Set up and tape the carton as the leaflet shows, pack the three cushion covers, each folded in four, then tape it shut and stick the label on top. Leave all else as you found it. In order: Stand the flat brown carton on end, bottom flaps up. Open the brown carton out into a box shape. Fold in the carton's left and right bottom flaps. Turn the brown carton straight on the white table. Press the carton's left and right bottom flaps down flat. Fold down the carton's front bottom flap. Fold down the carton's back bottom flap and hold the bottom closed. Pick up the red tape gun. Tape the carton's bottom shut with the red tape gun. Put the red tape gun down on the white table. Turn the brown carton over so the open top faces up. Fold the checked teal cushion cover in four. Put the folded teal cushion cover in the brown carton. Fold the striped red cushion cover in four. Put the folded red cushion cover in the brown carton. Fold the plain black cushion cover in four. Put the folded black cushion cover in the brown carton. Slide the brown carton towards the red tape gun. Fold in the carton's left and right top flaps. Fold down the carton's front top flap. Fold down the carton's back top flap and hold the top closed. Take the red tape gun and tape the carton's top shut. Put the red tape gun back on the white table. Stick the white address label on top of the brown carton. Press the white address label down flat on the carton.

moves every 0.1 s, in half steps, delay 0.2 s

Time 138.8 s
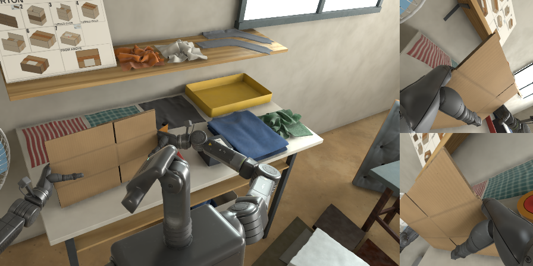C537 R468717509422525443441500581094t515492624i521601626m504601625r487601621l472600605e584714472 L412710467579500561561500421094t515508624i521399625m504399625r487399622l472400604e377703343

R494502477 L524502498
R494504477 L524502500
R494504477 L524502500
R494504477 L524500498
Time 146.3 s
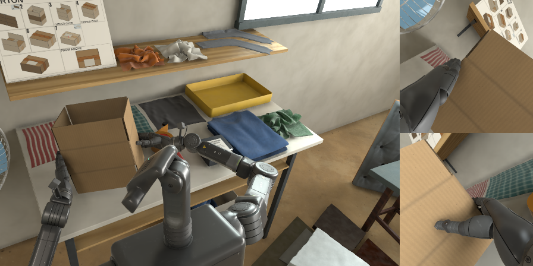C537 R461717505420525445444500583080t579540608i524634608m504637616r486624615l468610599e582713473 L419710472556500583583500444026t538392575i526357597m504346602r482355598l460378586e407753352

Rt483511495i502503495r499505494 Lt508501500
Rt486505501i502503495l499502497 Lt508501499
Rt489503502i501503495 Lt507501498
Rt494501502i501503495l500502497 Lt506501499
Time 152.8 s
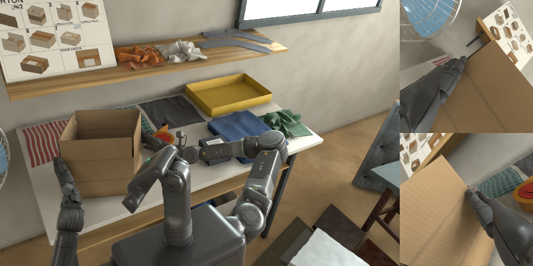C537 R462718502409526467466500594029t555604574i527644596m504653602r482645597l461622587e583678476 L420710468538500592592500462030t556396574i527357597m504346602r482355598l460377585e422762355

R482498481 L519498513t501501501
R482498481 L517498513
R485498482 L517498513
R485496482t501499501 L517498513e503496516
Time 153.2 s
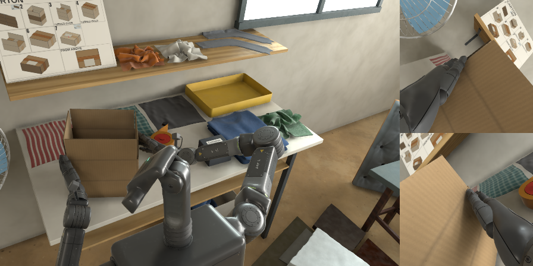C537 R458718498409526467466500594029t555604574i527643597m504653602r482645597l461622587e578674477 L424710472538500592592500462030t556396574i527357597m504346602r482355598l460377585e426763360

R487498482 L517498513500498500500e499494514
R487498482 L515498514500494500500e505496517
R484496480502498500500l500500499 L517498513500492500500e514500522
R487496482502496500500l499501498 L517498515500490500500e518500523
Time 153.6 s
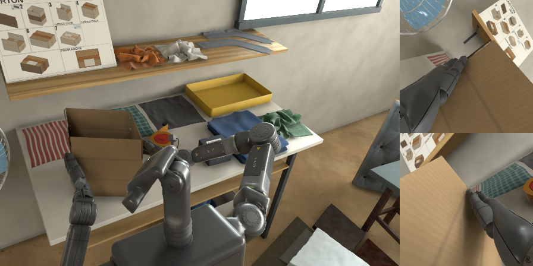C537 R455718495409525467466500594029t555604574i527643597m504653602r482645597l461622587e575672478 L427710475537500593593500463030t556396574i527357597m504346602r482355598l460377585e427763362

R487498482t501499501 L515498516500490500500e523500524
R489498484500496500500 L515498514500488502500e525500524
R491498483 L514498512500488500500e523500524
R493498485t502499502 L512496510500488500500e520498523
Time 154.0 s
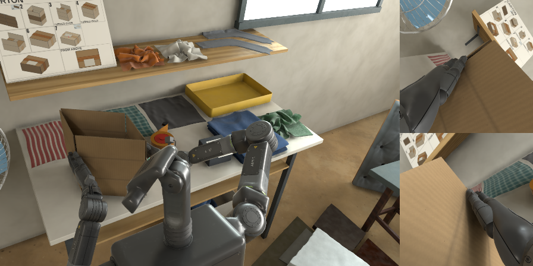C537 R452718492410526466465500594029t555604574i527643597m504653602r482645597l460620588e572671478 L431710479530500595595500470030t556396574i527357597m504346602r482355598l460377585e432763368

R494496487500498500500 L507496507500488500500e515498518
R496496491 L505498503t500501501
R499498496502498500500t497501501 Lt500501501
Rt494502501
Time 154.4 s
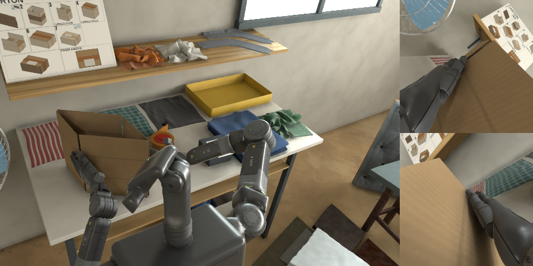C537 R451717489410525464463500593030t556603575i527643597m504653602r482645597l460620588e571671478 L433710481521500598598500479030t556396574i527357597m504346602r482355598l460377585e436763371

Rt500499500 Lt499500501
Rt498501500 Lt499500500
Rt503499499
R502496500 L495498495
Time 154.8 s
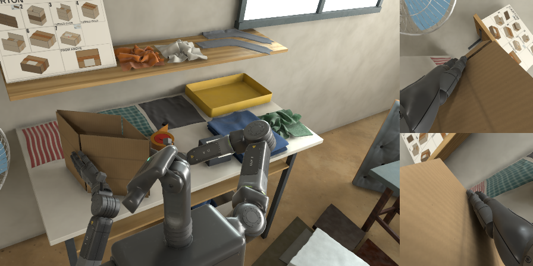C537 R451718489410525464463500593029t554604575i527643597m504653602r482645597l460620588e571671478 L433710481521500598598500479030t556397575i527357597m504346602r482355598l460377585e436763371

R510496508l500502497 L487498486t499500500e478498490
R517496515t502500499 L482496479t498499500e464494482
R521498515 L480496477t503501500e462492480
R521498516 L480496477t502501500e466494480
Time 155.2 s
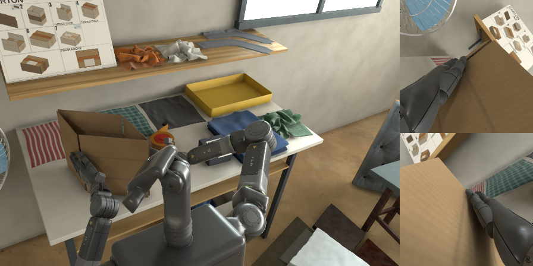C537 R452717490410525464463500593030t556603574i527643597m504653602r482645597l460621588e572672478 L432710480521500598598500479030t555396574i527357597m504346602r482355598l460377585e434763370

R520498519t502499500 L478498478t502500500
R520498519t500500501 L478498480t499499500
R521498516t498500501 L480498479t501500500e492502481
R521498516 L480498477t499500500e496504480
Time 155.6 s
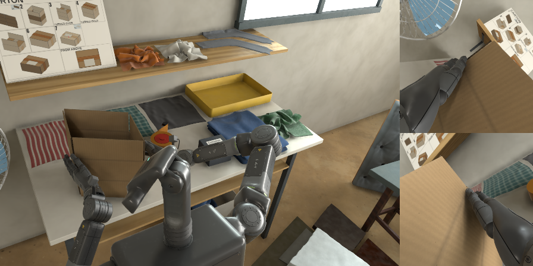C537 R456717495410525464463499593029t557604574i527643597m504653602r482645597l461620588e578675477 L427710476521500598598500479030t556397574i527357597m504346602r482355598l460377585e427762366

R519496517 L480498477
R519498517t500500499 L478498480
R519498517 L478498480
R519498517 L478498478
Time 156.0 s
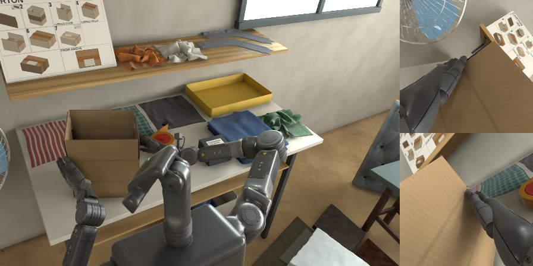C537 R461718499410525464463500593029t555604575i527643597m504653602r482645597l461620588e583679476 L423710472522500598598500478030t556396574i527357597m504346602r482355598l460377585e425762362

R521496516 L480498477
R519496513t500500501 L482498481
R509498506 L492498489
R502498502
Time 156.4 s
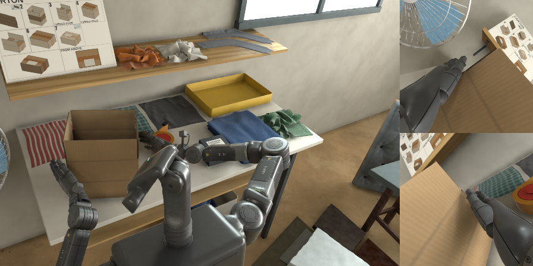C537 R465717503410526464462500593029t556604574i527643597m504653602r482645597l461620588e588686474 L418710468521500598598500479030t555396574i527357597m504346602r482355598l460377585e422762357

hold
hold
hold
R499492496 L499494496
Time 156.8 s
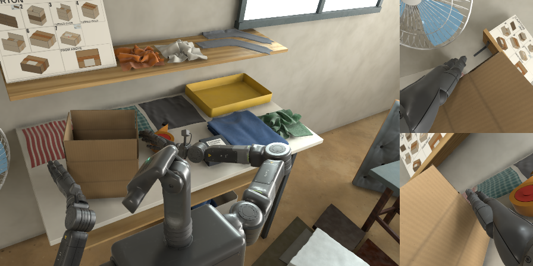C537 R466718504410525464463500593029t556604575i527643597m504653602r482645597l461620588e590689474 L417710467522500598598500478030t555396574i527357597m504346602r482355598l460377585e421762356

R499480496e500486498 L499482496e495482497
R499464496e501478494 L499466496e497464494
R499450494e500474490 L501452496502500502500e501450494
R501446494502500500500e502474489 L501446496e501448496
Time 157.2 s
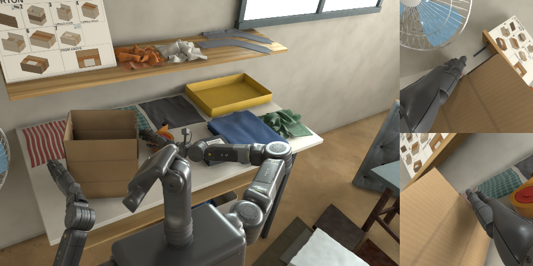C537 R466713504410525464463499593029t556604575i527643597m504653602r482645597l461620588e590687473 L417706467521500598598500479030t555396574i527357597m504346602r482355598l460377585e421758356

R499444496e502478489 L499444496e502446500
R500452498e500488490 L500452498e504450497
R500460498e500492490 L500460498e505452495
R500460498e500490488 L500460498e505452493
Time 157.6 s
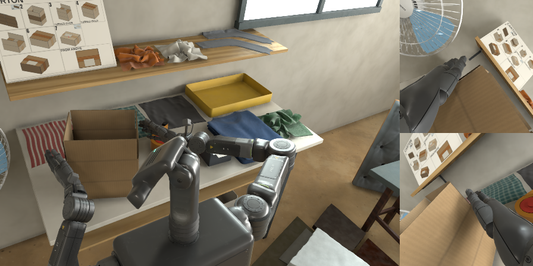C537 R466703503410526464462498593029t556604575i527643597m504653602r482645597l461620588e591683471 L417696466521499598598501479030t555396574i527357597m504346602r482355598l460377585e421749355

R500458498e498488488 L500460498e505452493
R500458498e498486488 L500458498e503452495
R500458498e496484491 L498458498e503454495
R498460498e496484491 L498460498e503454495
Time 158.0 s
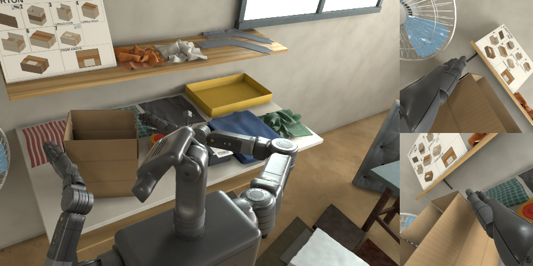C537 R466694504410526464462499593029t556604575i527643597m504653602r482645597l461620588e591680468 L417686466521499598598501479030t555396574i527357597m504346602r482355598l460377585e422737354

R498462498498500500500e494486491 L500462498e503454495
R500466498e494490489 L500466498498500498500e505456493
R500474498e494494487 L500476498e506460489
Re494506491 L500488498e504478491
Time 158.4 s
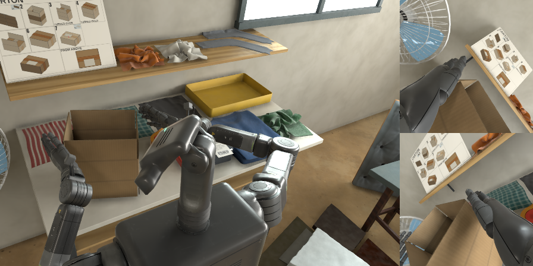C537 R466686504410525464462500593029t556604575i527643597m504653602r482645597l461620588e590677466 L417679467522500598598500478030t555396574i527357597m504346602r482355598l460377585e423727353

hold
hold
hold
hold
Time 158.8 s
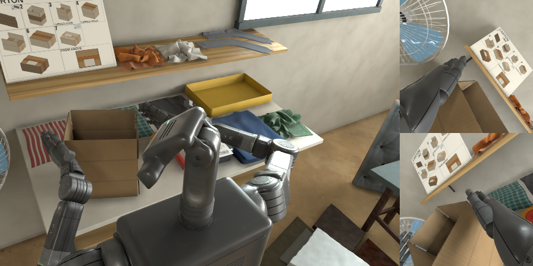C537 R466685504410525464462500593029t556604575i527643597m504653602r482645597l461620588e589678464 L417678467522500598598500478030t555396574i527357597m504346602r482355598l460377585e423724352

L499496496
B507500500
B519501499
R495500505500500498500 B530501498
B533501498
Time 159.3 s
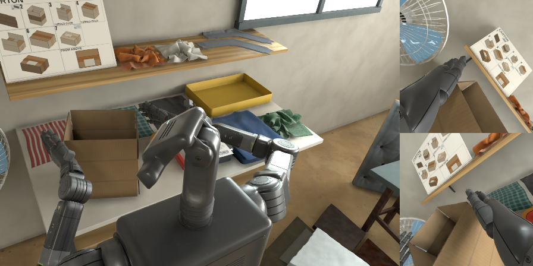C537 R466684504410525464463499593029t556604575i527643597m504653602r482645597l461620588e587677467 L417677467522500598598500478030t555396574i527357597m504346602r482355598l460377585e421724355

R493504505 B525501499
hold
hold
hold
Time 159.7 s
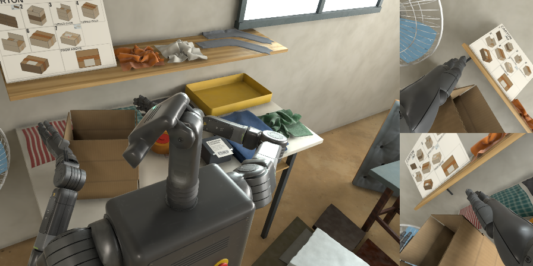C537 R458686517410526464463500593029t556604575i527643597m504653602r482645597l461620588e582677475 L409679480522501598598499478030t555396574i527357597m504346602r482355598l460377585e416724363

hold
hold
hold
hold
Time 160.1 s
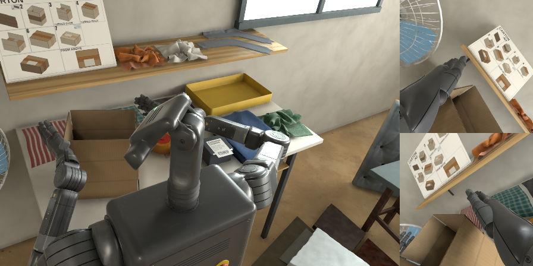C537 R460684514410526464463499593029t556604575i527643597m504653602r482645597l461620588e582677475 L411677477522500598598500478030t555396574i527357597m504346602r482355598l460377585e416724363

hold
hold
R507496493504498497500 L497498494497504505500
R512498490505496493500 L493502493493510507500
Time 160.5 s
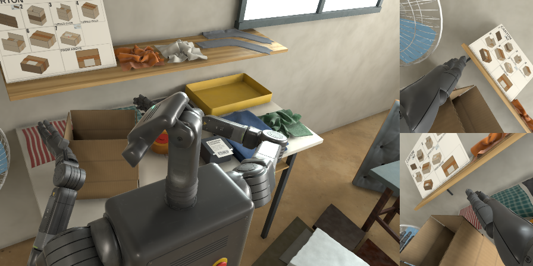C537 R459685515410526464463500593029t556604575i527643597m504653602r482645597l461620588e582677475 L410678478522500598598500478030t555396574i527357597m504346602r482355598l460377585e416724363

R520500486506496489500 L486504490490516512500
R527500481509494484500 L486504488487520517500
R529500481511492484500 L483504487485522519500
R529498479511492484500 L485502486485524517500
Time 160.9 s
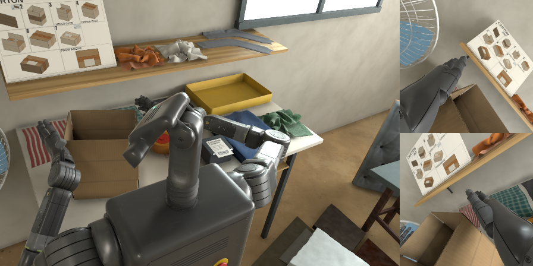C537 R463686513413532463461499592029t556604575i527643597m504653602r482645597l461620588e586675474 L409679477530507595595505470030t555396574i527357597m504346602r482355598l460377585e405718358

R529498479511494484500 L486502488485524517500
R529500481511494484500 L488504488485522517500
R525500479509492484500 L488504488485522517500
R524500477509492484500 L488504490485522519500e443418476
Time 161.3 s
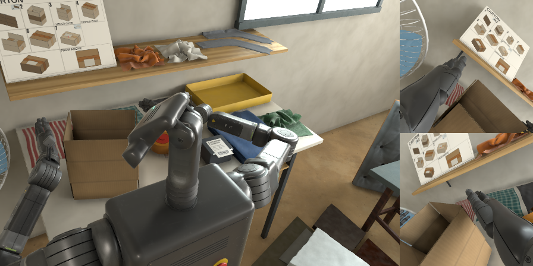C537 R469686510419544462456497590029t556604575i527643597m504653602r482645597l461620588e590672473 L407680475542521588588512455030t555396574i527357597m504346602r482355598l460377585e394708353

R524500477511492484500 L488504490483522519500e450416481
R522500476511492482500 L488504490483522517500
R520498476511492482500 L490502492483522517500
R518500474511492484500 L490506492483522517500
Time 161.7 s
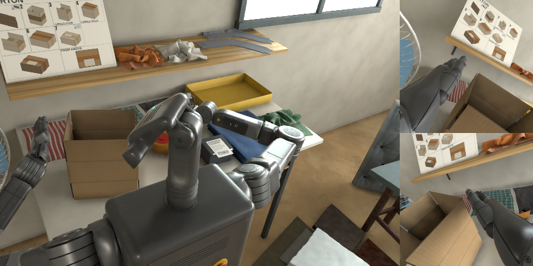C537 R475688505428558462450496587029t556604575i527643597m504653602r482645597l461620588e594668471 L404683473553539576576517438030t555396574i527357597m504346602r482355598l460377585e381688347

R516502475511492484500 L490504492482522515500
R516502475511492482500 L490504492480520516500
R515502473509492482500 L493504493481522518500
R513500473509492484500 L495506493483522517500
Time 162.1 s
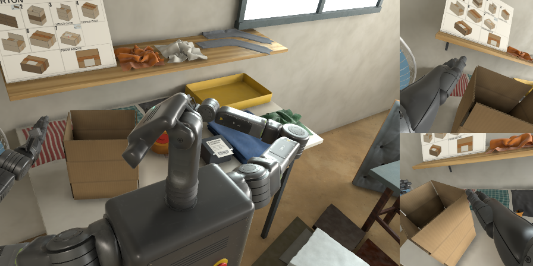C537 R479689500438570463445495583029t556604575i527643597m504653602r482645597l461620588e596665470 L402685471558554561563517424030t555396574i527357597m504346602r482355598l460377585e376675347

R511500474511492484500 L497504494485522517500
R511502474511492484500 L497504494483522517500
R511502474511492484500 L497504494483522517500
R510500476511492484500 L497504494485524519500
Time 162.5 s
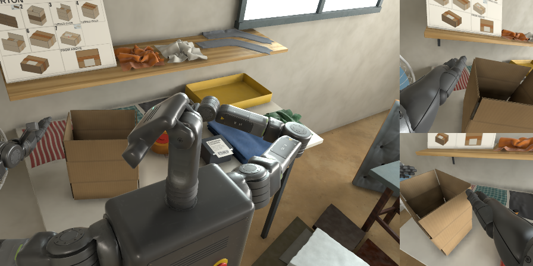C537 R482690495448578465441496580029t556604575i527643597m504653602r482645597l461620588e597664470 L401687470559566546550514415030t555396574i527357597m504346602r482355598l460377585e375671349

R510500476509494484500 L497506494485524519500
R510500476509494484500 L497504496485524517500
R508502474511492484500 L499504496485522517500
R508502474511492482500 L499504496485522517500
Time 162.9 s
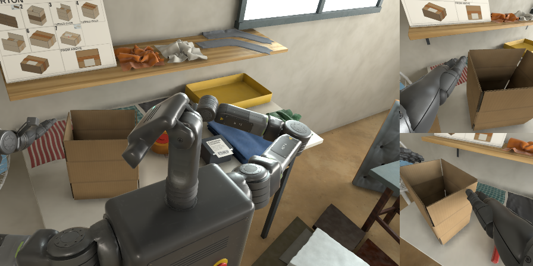C537 R484691490460586469436498577029t556604575i527643597m504653602r482645597l461620588e596662471 L400689468556578527533509406030t555396574i527357597m504346602r482355598l460377585e375669355

R508502474509492482500 L499506496485522517500e504482532
R508502478509494484500 L500506498485522517500
R505500481508494488500 L502502498488518514500
R503500485506496491500 L502502498492512512500
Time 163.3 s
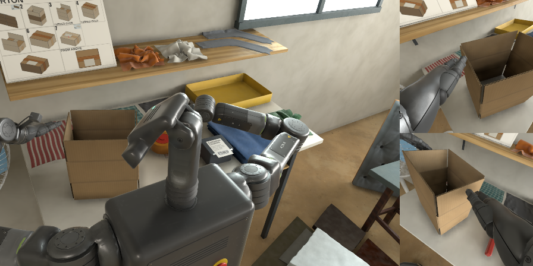C537 R487692485474593474432501573029t556604575i527643597m504653602r482645597l461620588e594661472 L399691467547588507514500401030t555396574i527357597m504346602r482355598l460377585e376665364

L502500498495506507500
R501498496 L500498498498502502500
hold
hold
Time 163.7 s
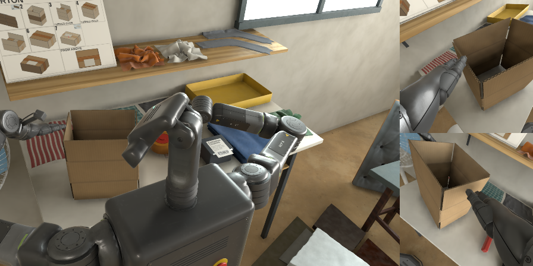C537 R487693483480595478430502572029t556604575i527643597m504653602r482645597l461620588e592661473 L399692467541591498507495400030t555396574i527357597m504346602r482355598l460377585e377664367

hold
hold
L502498500
R502498500
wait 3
R493492495500498498500 L508492499498502500500
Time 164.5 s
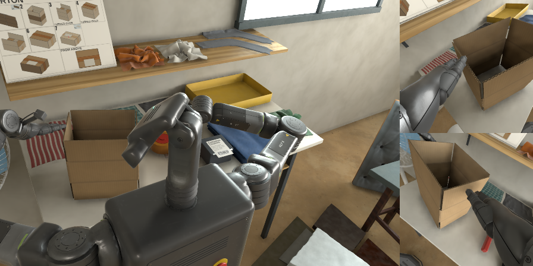C537 R487693483480595478430502572029t556604575i527643597m504653602r482645597l461620588e593661473 L399692467541591499506495400030t555396574i527357597m504346602r482355598l460377585e377664367

R483486495497498496500 L516486501496502501500
R471478495495500493500e460486524 L525480504492504501500
R464476494492500491500 L531476504488504502500
R462476493492500487500 L534474506484504503500
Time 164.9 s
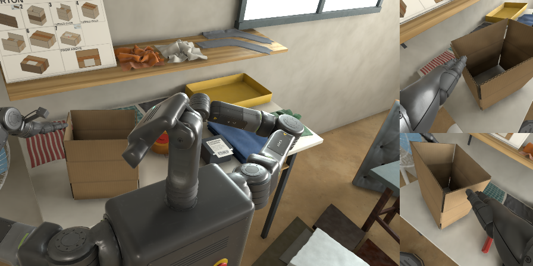C537 R484690483483595475430506571029t556604575i527643597m504653602r482645597l461620588e588660476 L402690467541591495505492400030t555396574i526357597m504346602r482355598l460377585e378663370

R462480493491500485500i501501499 L534480506484506503500
R464482492491500485500i503501499 L534484508484506503500i503500500
R466486492489498486500i504502498 L534486508482506503500i504500500
R466490494490498488500i505503497 L532490506483506505500
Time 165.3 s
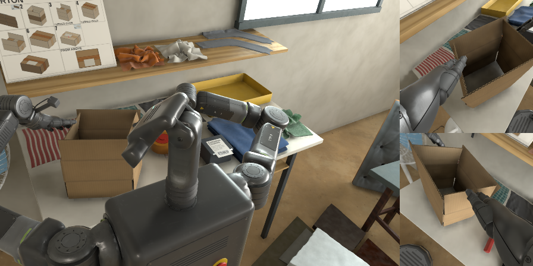C537 R478687482491595470431516571029t556604575i523642599m504653602r482645597l461620588e578657480 L407686468539591485503482402030t555396574i522356597m504346602r482355598l460377585e379659376

R466496494489498486500i505503497 L532496508483508505500
R467500496489498486500i506502497 L532500508482508503500i509501502
R467506496489496486500i506501498 L532504508482508503500
R469508497489496486500i505501499m503500500 L528508509483510505500i508501501
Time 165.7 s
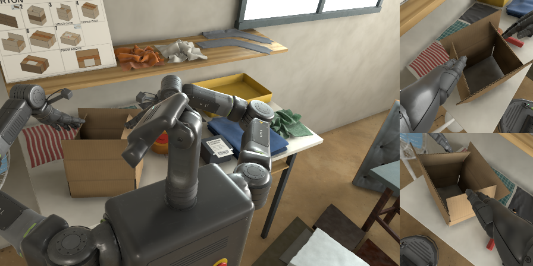C537 R470685481502592461435531569030t556604575i526644596m502653602r482645597l461621588e562654484 L414685470536589470502468405031t555396574i522355595m504346602r482355598l460377585e385654386

R471510499489498486500i499500501m505501499 L522512508483510505500i507504503
R476514500489498486500i497499502 L516516507482510503500i506505505
R479520498489496486500i497500500m506502498 L513518506482512503500i506501500
R486524499490496488500m506502498 L509524504483514505500i504499498
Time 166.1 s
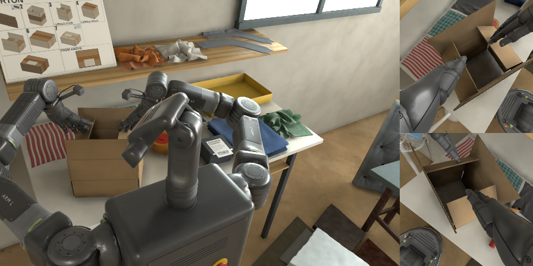C537 R465687481511588454439542567030t556604575i528645596m502653603r482645597l461621588e552653485 L418687472531585458499457410029t555396574i528358599m504346602r482355598l460377585e390652395

R490530500490498488500m506501499 L503530506483514505500i502498495m501501501
R498538502490498488500 L494538503483514505500i498497495
R505542503490498488500 L488542502485512505500i496498497m500503503e527504528
R507536503490498490500 L486538499486510502500i496498499
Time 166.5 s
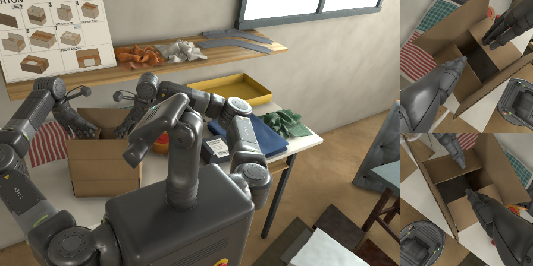C537 R463691481518585450442550564031t556604575i527644597m506655600r482645597l461621588e547654485 L418690473525582449494449414030t555396574i531359599m505345599r482355598l460377585e395652400

R506528501r500499501 L487532496488506502500
R506520501495500495500m498499502r500497503 L491526496m499499500
Rm497499501r500497504 Lr496503504
Rm497499501 Lr495504505
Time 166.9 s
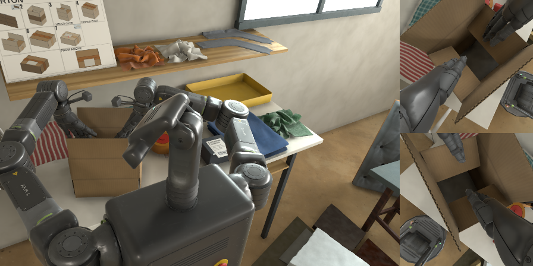C537 R464697482522582447444555562030t556604575i527644597m508654601r483647595l461621588e545657485 L416696474519580444490444418030t555396574i527356597m505347602r487352594l460377585e399653404

Rl499502497 L497508494m500500499
Rm499499500r499496504 Lm500501500r492504504
Rm500499500l499502496 L497508494494498499500r491504505
Rm500504495r499496504l499503496 Lr493505505
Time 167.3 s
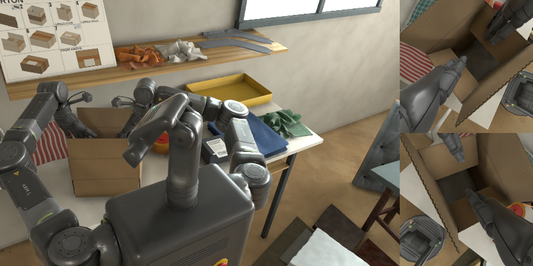C537 R464697482523582447444556561028t556604575i527644597m505650607r483646596l461621588e544657485 L416696474519580443489444418030t555396574i527356597m504347602r488353595l460377585e399653404

Rr498497504l499503495 Lm500499500r492504504
Rr498496505l499503495 Lr491505504
Rr498497504l499502497
Rl500500499 Lm500499499r490504504
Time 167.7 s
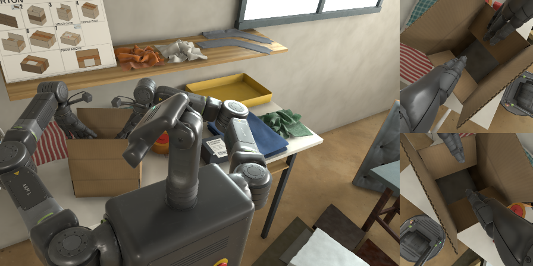C537 R464697482523582447444556561028t556604575i527644597m505650606r484645598l460622587e544657485 L416697474519580443489444418030t555396574i527356597m504346602r486355597l460377585e399653405

Rm500499500r497498502 Lm500499498r491505504
Rm500503496 Lr491505504
Lr491504504
Rl499502497 Lm500499498r491503503
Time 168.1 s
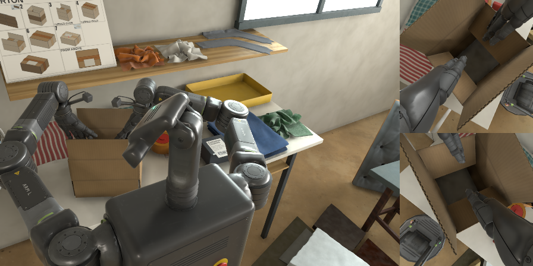C537 R464697482523581447444556561028t556604575i527644597m505648608r484644599l461620589e544657485 L416697474519580443488444418030t555396574i527356597m504347603r483356598l460377585e400653405

Rr496499500l499503496 Lm500499498
Lm500498497
Rr496500500l499503495
R502502498m500499500l499503495 L493504495m500497496
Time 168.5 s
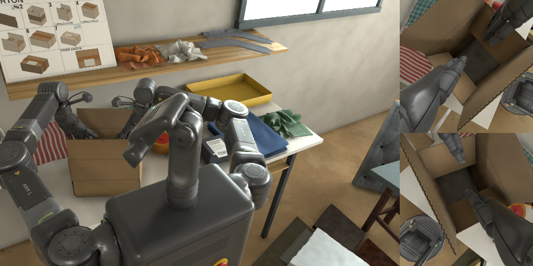C537 R464697482523581447444556561028t556604575i527644597m505650606r483644599l461621588e544657485 L416697474519580442488444418029t555396574i527356597m504349606r483356598l460377585e400653405

R504492499m500503496r496499501l499503495 L493492495
R504476499l499503495 L491478496r491503502
R508456501l499502497 L489458494r492502501
R516444499500500500500l500501498 L486444492r494501500
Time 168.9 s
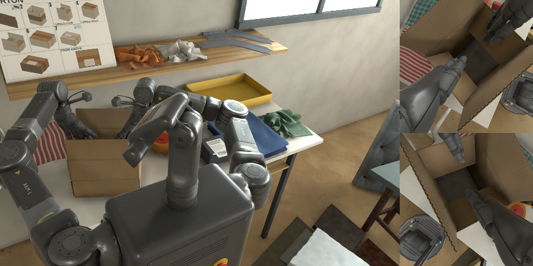C537 R464695482523581446444556561028t556604575i527644597m505649607r482645597l460622586e544656485 L415695474519579442488443419029t555396574i527356597m504349606r480357600l460377585e400652405

R530446499505500505500m499504495r499500501 L477446486506496499500r495501500
R544458496510500510500r502501499 L469458483514494498500r505497498
R550472495513500516500m500499500r503501499 L464474480520492496500r508497498
R550480495513498518500m500499500r502502497 L466482480524490496500
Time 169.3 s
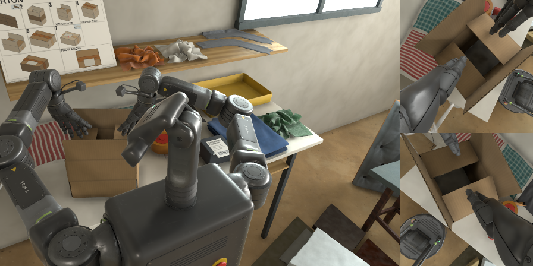C537 R470685482520584449442552563029t556604575i527644596m504651605r480645598l461621587e551652485 L411685472521581446491446416029t555396574i527356597m504349606r475358599l460377585e397648402

R544490498512500520500m500503496r501503497 L470490479523490494500r503499499e453508441
R539494501510502521500m500506493e573510489 L472492481523488494500
R533498504508504521500e567508486 L476496482523488492500
R530498507506506521500r500501498 L479498484523486490500
